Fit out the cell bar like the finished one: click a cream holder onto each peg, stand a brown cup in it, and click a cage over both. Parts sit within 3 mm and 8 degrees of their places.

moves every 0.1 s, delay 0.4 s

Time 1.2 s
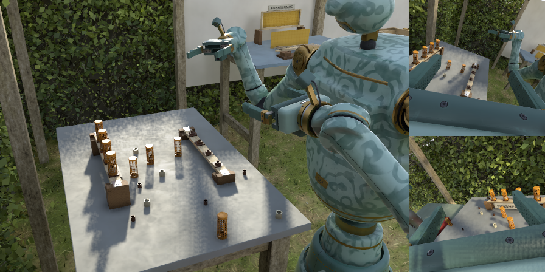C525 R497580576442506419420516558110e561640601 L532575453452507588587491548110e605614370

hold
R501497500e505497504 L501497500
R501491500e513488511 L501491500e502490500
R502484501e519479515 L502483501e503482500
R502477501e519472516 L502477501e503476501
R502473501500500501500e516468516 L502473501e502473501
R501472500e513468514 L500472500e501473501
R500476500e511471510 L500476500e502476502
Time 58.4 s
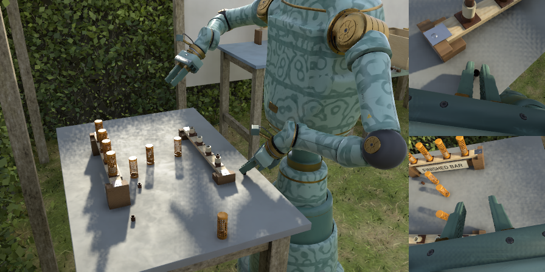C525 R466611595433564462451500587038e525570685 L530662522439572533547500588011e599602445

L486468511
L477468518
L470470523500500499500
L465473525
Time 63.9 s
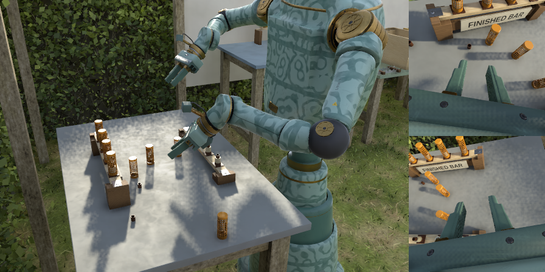C525 R466611595433564462451500587038e525570685 L473637502426567510514501599032e569598450

L473520456500490503500
L477524462500491503500
L483524473500493502500
L490522484500495501500
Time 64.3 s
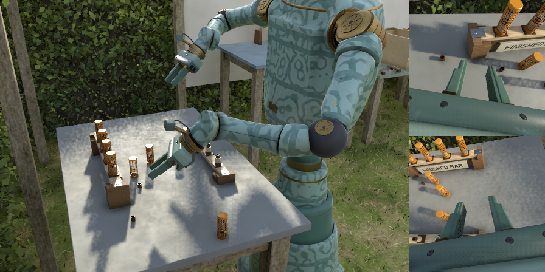C525 R466611595433564462451500587038e525570685 L460641481423563498498501600032e567597451

L496520494
L500515499
L501507501
hold
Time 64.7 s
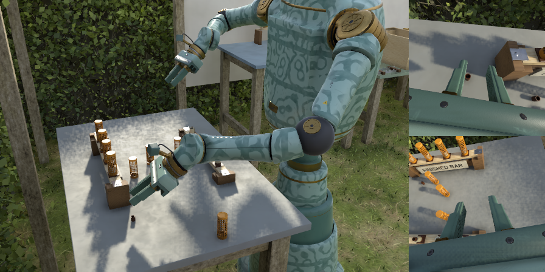C525 R466611595433564462451500587038e525570685 L450650465421561488485500599032e561598456

L500500501
hold
hold
L501506500
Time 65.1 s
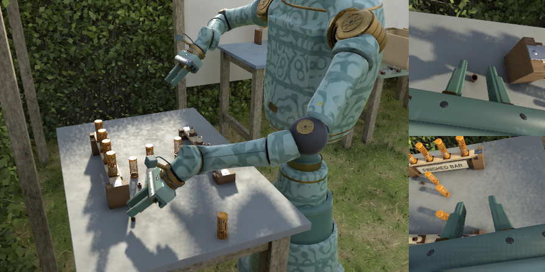C525 R466611595433564462451500587038e525570685 L449656463422560486483500599032e559600459

L501512500
L501513500
L501509500
L501504500
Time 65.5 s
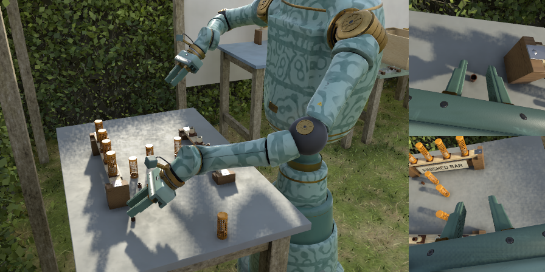C525 R466611595433564462451500587038e525570685 L449657463421560486483500599032e559600459

hold
hold
L500500500500500500477
hold
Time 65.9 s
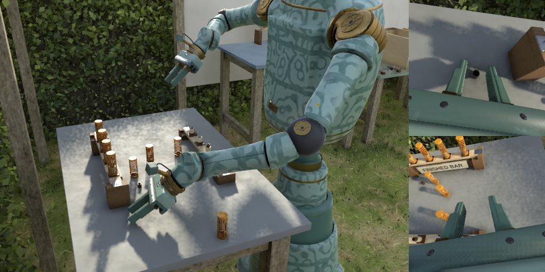C525 R466611595433564462451500587038e525570685 L449662463422560486483500599032e559602461

hold
hold
L501497500
L501488501500500500497
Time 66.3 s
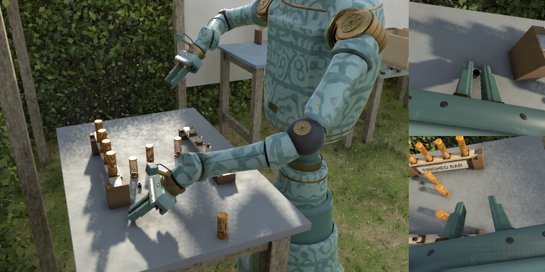C525 R466611595433564462451500587038e525570685 L449662463422560486483500599011e559602462

L502478504500501500506
L507472515500503500500
L512471527500505500500
L517473539500507500500
L520476547500509500500e513503494
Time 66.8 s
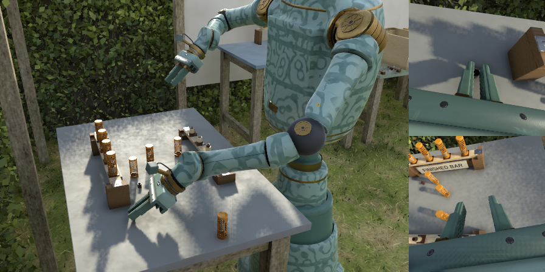C525 R466611595433564462451500587038e525570685 L449660463422560486483500599011e559601460

L522480551500510500500e511505497
L522483552500510499500e507505500
L523485553500510499500
L523487554500511500500
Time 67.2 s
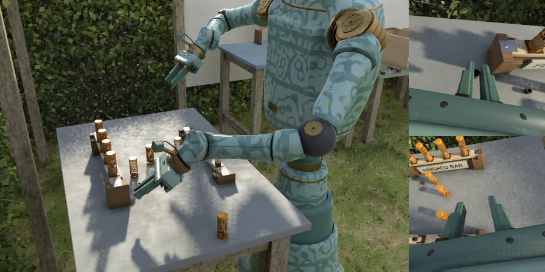C525 R466611595433564462451500587038e525570685 L454648473421560491489500599011e564599455

L524489555500511500500
L524490555500511499500
L524492555500510499500
L523493554501510500500
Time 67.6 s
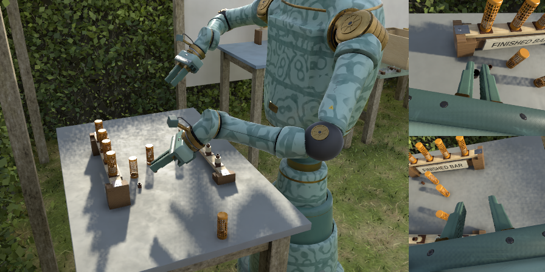C525 R466611595433564462451500587038e525570685 L463640495421561502503501600011e567602455

L524495554501510500500
L524497554500511500500
L524499554500511499500
L524502554500510499500e495514526
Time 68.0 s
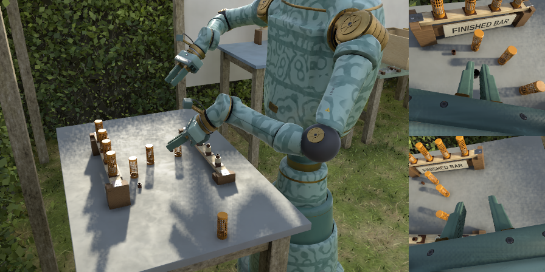C525 R466611595433564462451500587038e525570685 L473636518422561514519501598011e567605458

L523507552500510500500e498515527
L521511547500509500500
L516514534500507500500
L510516521500504500500
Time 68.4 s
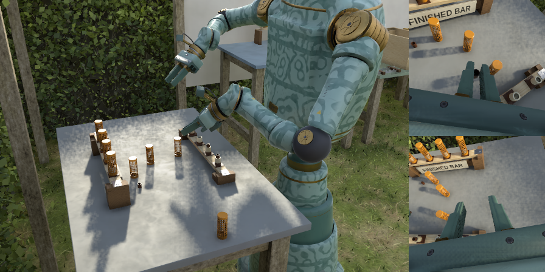C525 R466611595433564462451500587038e525570685 L484635541426561526533500594011e564609466

L505517510
L503515504
L501509500500501500500
hold
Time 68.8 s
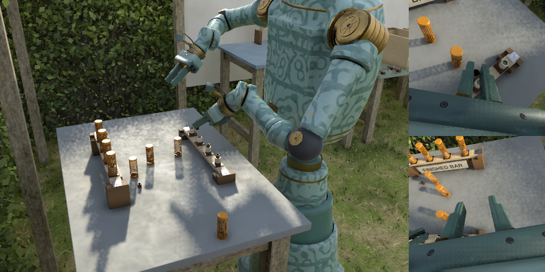C525 R466611596433564462451500587038e525570685 L492639560429562535545501589011e563615477

hold
hold
L500503500
L500506500
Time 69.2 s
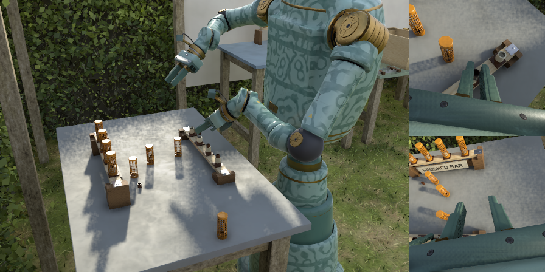C525 R466611595433564462451500587038e525570685 L494645563430562536546500589011e565616478

L501506500
L502504500
L501503500
L499502501
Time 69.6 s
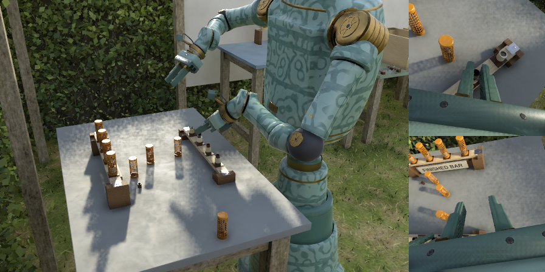C525 R466611596433564462451500587038e525570685 L494646562430562536547501588011e565616478

L499502500
L499502499
L500503499
L501503500
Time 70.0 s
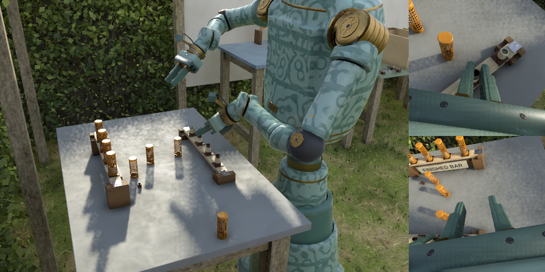C525 R466611595433564462451500587038e525570685 L494648562430562537547500588011e565616478

L501502500
L500501500
L500500500
hold
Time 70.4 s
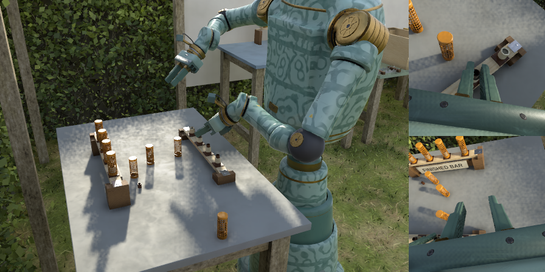C525 R466611596433564462451500587038e525570685 L494648562430562537547500588011e565616478

hold
R500499500 L500500500500500500521
R500498500 L500498500
R500495501 L500489499
R500492504 L498479497500499500500
R499489514500501500500 L493475490500498500500
R498488524501502500500 L486477483500497499500
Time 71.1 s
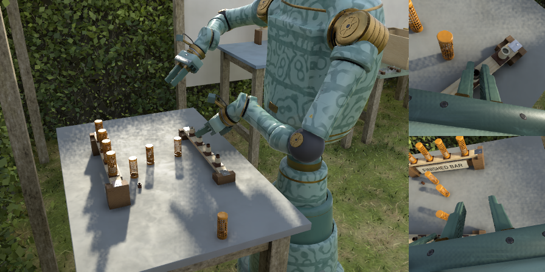C525 R466611595433564462451500587038e525570685 L494649563430562536547501588023e565616478

R496492536501503500500 L478481472500495499500
R495499543500504500500 L472486464500493500500
R496505538 L469492458500492500500e496489485
R498510528500502499500 L467497456500491499500
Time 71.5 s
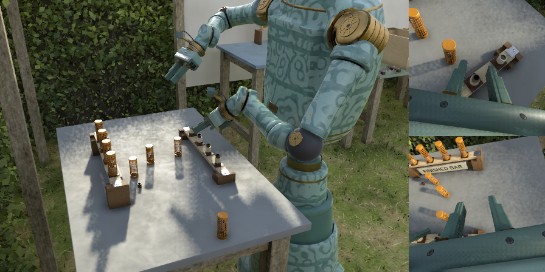C525 R466608598433564463452500588038e526567687 L492642561430562536546500589032e563615477

R498512516 L466501456500491499500
R499511508500501500500 L466504456500492500500
R500506503 L467506457499492500500
R501502501 L468509457499491499500
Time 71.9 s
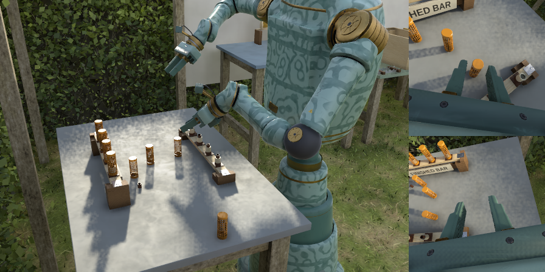C525 R465606614431564466456500590038e536551693 L481636547428562529537500593032e560610471

L469513458500492499500
L470516459500492500500
L472521462500492500500
L475524467500493500500
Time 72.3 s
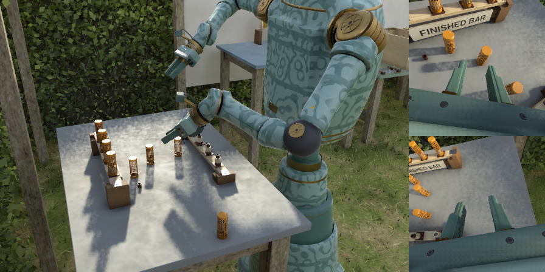C525 R464611619431564467457500590038e538549694 L466637528425563520526500597032e558604466

L482525476
L490524485499497500500
L496520493
L499516498
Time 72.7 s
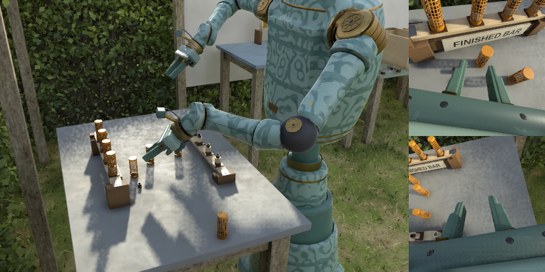C525 R464611619431564467457500590038e538549694 L453644511424564511514500599032e555601465

L500509501
hold
L501500500
hold
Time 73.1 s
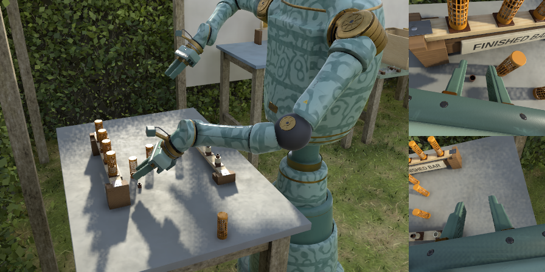C525 R464611619431564467457500590038e538549694 L448654503424564507509500600032e552602469

hold
hold
L501506500
L501511499
L501512499
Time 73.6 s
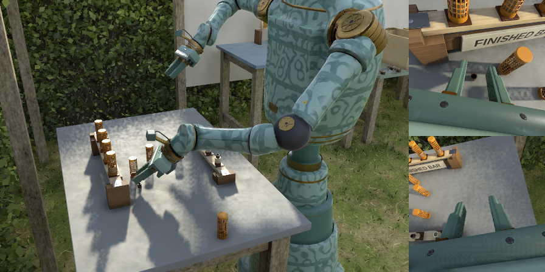C525 R464611619431564467457500590038e538549694 L448657504424564507509500600032e552603470

L500508500
L500504501
hold
L501500500
hold
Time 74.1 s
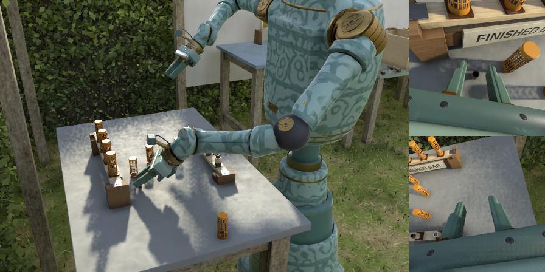C525 R464611619431564467457500590038e538549694 L448660503424564507509500600032e552604471

hold
hold
L500500500500500500477
hold
hold
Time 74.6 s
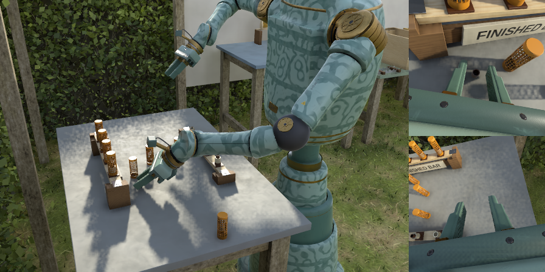C525 R464611619431564467457500590038e538549694 L448662504424564507509500600032e552604472

hold
L501493500
L501483501500500500497e503499494
L504474507500501500506e504498493
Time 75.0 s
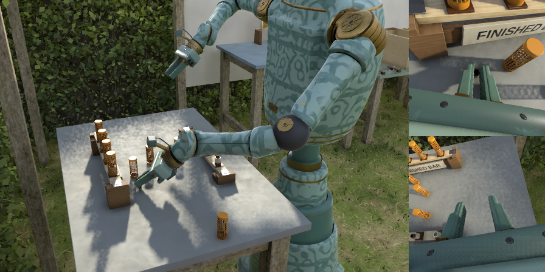C525 R464611619431564467457500590038e538549694 L448662504424564507509500600011e552604472

L509470517
L514470528500501500500
L518473537500502500500
L520477543
L521480546500502499500
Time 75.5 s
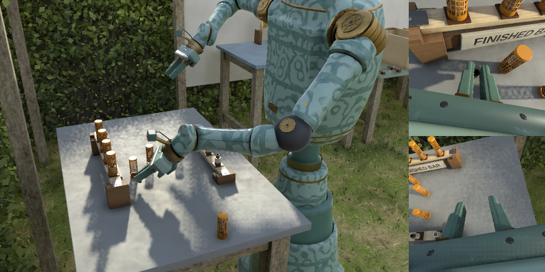C525 R464611619431564467457500590038e538549694 L448656505424565507510500600011e553603470

L523482547500503499500
L523484548
L523487548500502500500
L524490548500503500500
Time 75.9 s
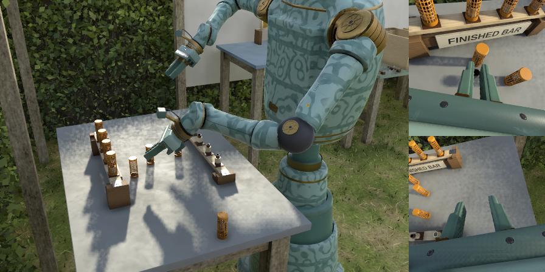C525 R464611619431564467457500590038e538549694 L456644519424564509512500599011e555605471

L524491548500503500500
L524494549500502499500
L523496549500502499500
L523499549500502499500e504510537
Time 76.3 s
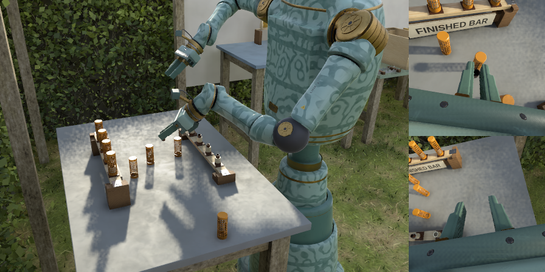C525 R464611619431564467457500590038e538549694 L465637539425565511515500599011e554609479

L523504547500503500500e506509536
L522509544
L518513535500502500500
L512516523
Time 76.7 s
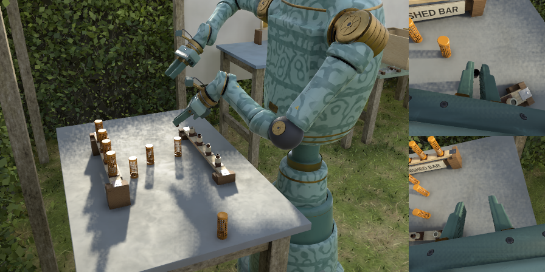C525 R464611619431564467457500590038e538549694 L476635560426566514518500598011e554613492

L506517512
L502516504
L501512500
hold
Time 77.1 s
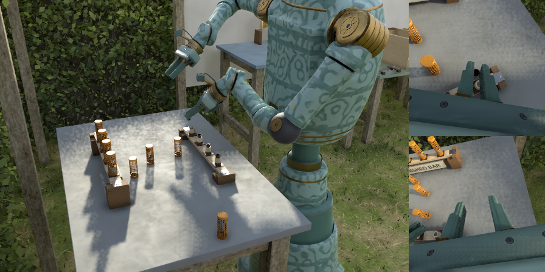C525 R464611619431564467457500590038e538549694 L485638578426566516521500598011e557616506

hold
L500500500
hold
L501502500
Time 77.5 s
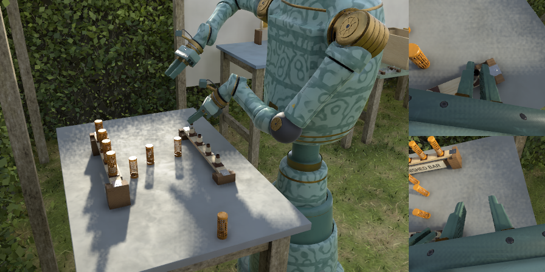C525 R464611619431564467457500590038e538549694 L486644581426566516522500598011e558617507

L501507500
L502509499
L502506499
L501503500
L500503501
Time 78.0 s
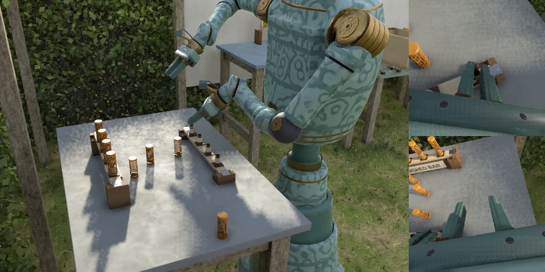C525 R464611619431564467457500590038e538549694 L486645581426566516522500598011e558617507

L499503501
L499503500
L500503499
L501504499
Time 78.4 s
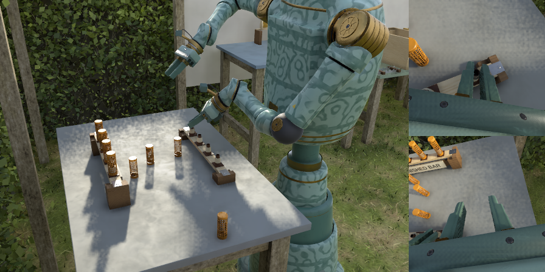C525 R464611619431564467457500590038e538549694 L486648581426565516522500598011e558617507

hold
L500503500
L500502500
hold
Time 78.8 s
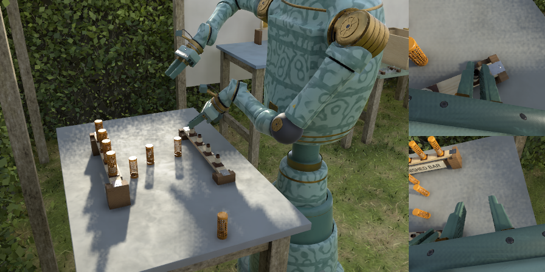C525 R464611619431564467457500590038e538549694 L486649581426565516522500598011e558617507

hold
L500500500500500500500
hold
hold
hold
L500500500500500500535
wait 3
L500496500
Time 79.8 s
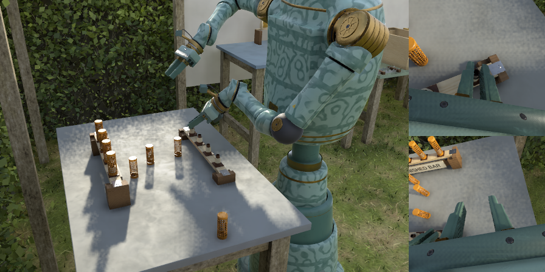C525 R464611619431564467457500590038e538549694 L486649581426565516522500598011e558617507

L500489499500500499500
L498483494500501499500
L494480485500503499500
L489481474500504499500
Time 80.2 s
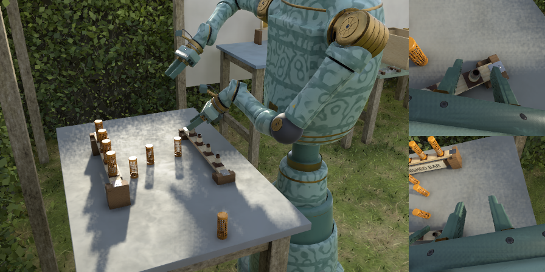C525 R464611619431564467457500590038e538549694 L486649581426565516522500598046e558617507

L483484464500505499500
L481489458500506499500
L481495458499506499500
L484501465499505499500
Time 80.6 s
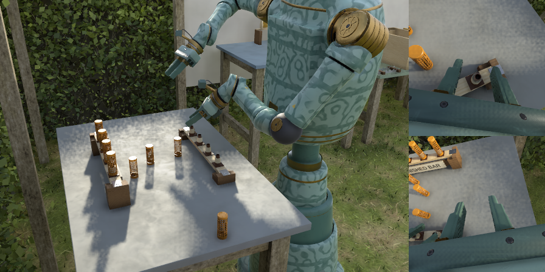C525 R464611619431564467457500590038e538549694 L485643578427566518524500597046e557616504

L489506477500503499500
L495510487
L498511495500501500500
L500511498
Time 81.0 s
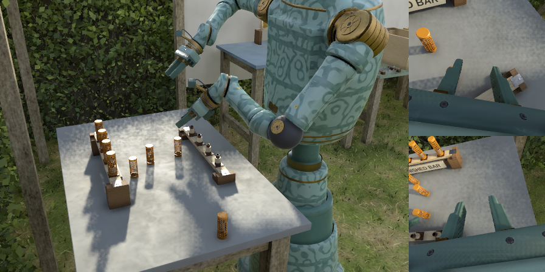C525 R464611619431564467457500590038e538549694 L477638562430567523531500595046e553612488

hold
hold
hold
L501508501
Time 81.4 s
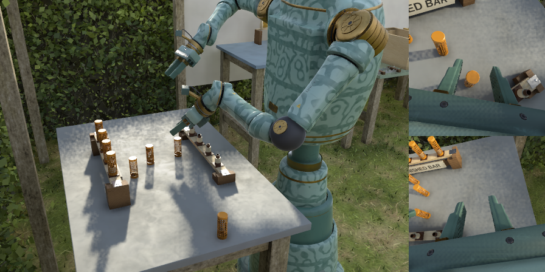C525 R464611619431564467457500590038e538549694 L474642555431568525534500594046e553609482

L500516501
L500521500
L500520500
L501517500
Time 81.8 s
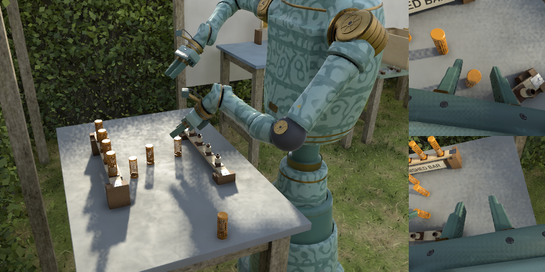C525 R464611619431564467457500590038e538549694 L474643555431568525535500594046e553610482

L501512499
L501506499
hold
hold
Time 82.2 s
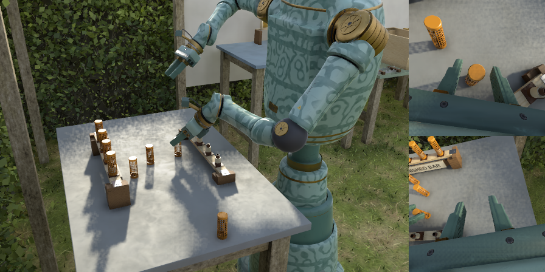C525 R464611619431564467457500590038e538549694 L474652555431568525535500594046e555611483

hold
L500499500500500500460
L500500500500500500460
L500500500500500500466
hold
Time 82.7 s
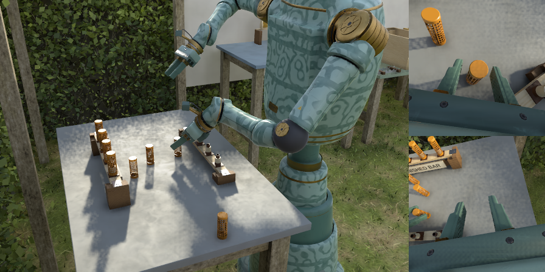C525 R464611619431564467457500590038e538549694 L474654555431568525535500594046e555612483

L500494500
L501484501
L503474505500499500500
L506469513500498500500e498502510
L510468522500497500500
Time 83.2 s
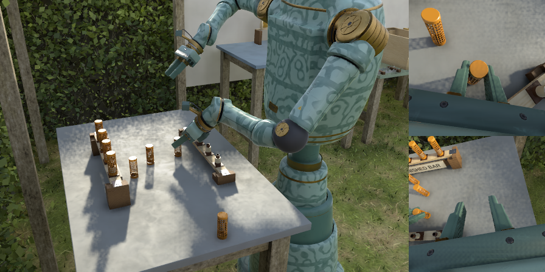C525 R464611619431564467457500590038e538549694 L474654555431568525535500594025e555612483

L513469529500496500500
L515472534500495500500
L517477538500494500500
L516484536500494500500
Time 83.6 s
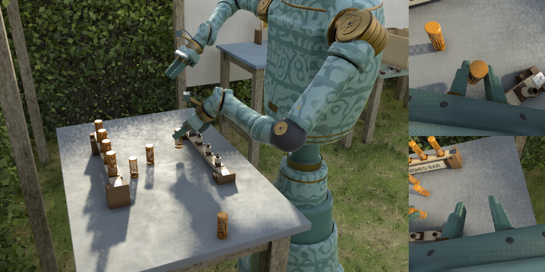C525 R464611619431564467457500590038e538549694 L475645557431568525534500594025e554611484

L514492529499496500500
L510499520500497500500
L506503511
L502507505
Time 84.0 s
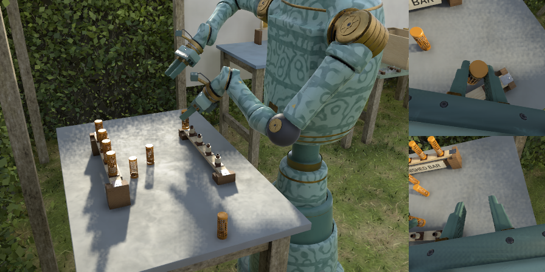C525 R464611619431564467457500590038e538549694 L482633571430568520527500596025e554614498

L501510502
L501509500
hold
hold
